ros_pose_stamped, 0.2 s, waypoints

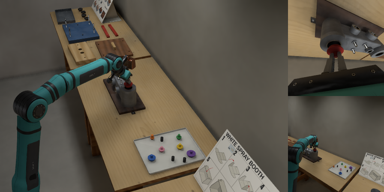R 796 365 1001, 48 24 -85, -44 90 0, 11. Camera 108 -1276 2167, 35 73 -58, 90 -44 0
pose: {position: {x: 0.7958, y: 0.3650, z: 1.0011}, orientation: {x: -0.220, y: 0.935, z: 0.062, w: 0.270}}
gripper: {position: 0.0114}

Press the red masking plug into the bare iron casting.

pose: {position: {x: 0.7954, y: 0.3639, z: 0.9990}, orientation: {x: -0.220, y: 0.935, z: 0.062, w: 0.270}}
gripper: {position: 0.0004}
